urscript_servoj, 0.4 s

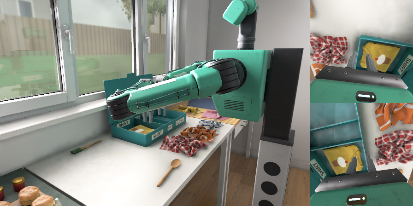R joints 86 24 -97 104 85 -79 -10, 526 -29 155, -1 5 -100, -100 -1 1, 30. L joints 70 38 -78 111 76 -91 -19, 522 129 154, 0 -6 -100, 100 1 0, 30. Torso joints 689. Base. Camera -171 1051 543, 56 -80 -24, -82 -57 0
servoj([1.4983, 0.4250, -1.7015, 1.8140, 1.4803, -1.3842, -0.1777]) # right
rq_move(186) # right
servoj([1.2168, 0.6688, -1.3661, 1.9418, 1.3218, -1.5965, -0.3285]) # left
rq_move(186) # left
set_torso([0.689])
set_base([0.000, 0.000, 0.0000])

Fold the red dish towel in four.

servoj([1.4854, 0.4329, -1.7154, 1.8677, 1.4502, -1.3880, -0.0367]) # right
servoj([1.2066, 0.6783, -1.3920, 1.9973, 1.3031, -1.6074, -0.1641]) # left
set_torso([0.690])
set_base([0.000, 0.000, -0.0006])
